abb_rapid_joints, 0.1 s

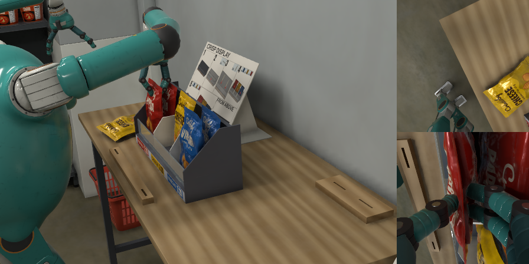R joints 107 36 -75 81 107 -100 84, 459 -33 162, -15 -8 -99, 96 -27 -12, 5, tips 0 -11 146, 12 10 147, -12 10 147. L joints 103 109 -70 120 -79 93 -6, 380 417 254, 24 14 -96, 73 -68 9, 126, tips 0 87 139, 12 -85 140, -12 -85 140. Torso joints 472. Base. Camera -401 -1499 672, 53 76 -36, 80 -59 -7
T_ROB_R: MoveAbsJ [107.5,36.0,-75.3,80.7,106.9,-99.7,83.6], vmax, fine, tool0;
T_ROB_R: g_MoveTo 4.6;
T_ROB_R: Set_thumb [0.0,-11.4,145.8];
T_ROB_R: Set_index [11.5,10.1,147.1];
T_ROB_R: Set_middle [-11.5,10.4,147.1];
T_ROB_L: MoveAbsJ [102.7,108.8,-69.7,120.3,-79.2,92.9,-6.4], vmax, fine, tool0;
T_ROB_L: g_MoveTo 126.1;
T_ROB_L: Set_thumb [0.0,86.7,138.8];
T_ROB_L: Set_index [11.5,-84.9,139.7];
T_ROB_L: Set_middle [-11.5,-85.3,139.6];
Set_torso [472.2];
Set_base [0.0,0.0,0.0];

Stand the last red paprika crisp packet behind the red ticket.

T_ROB_R: MoveAbsJ [106.8,34.8,-75.5,77.7,107.3,-100.4,81.9], vmax, fine, tool0;
T_ROB_R: g_MoveTo 1.0;
T_ROB_R: Set_thumb [0.0,-9.1,145.4];
T_ROB_R: Set_index [11.5,8.1,145.9];
T_ROB_R: Set_middle [-11.5,8.8,146.6];
T_ROB_L: Set_thumb [0.0,86.6,138.8];
T_ROB_L: Set_index [11.5,-85.2,139.2];
T_ROB_L: Set_middle [-11.5,-85.4,139.5];
Set_base [-0.1,-0.1,0.0];
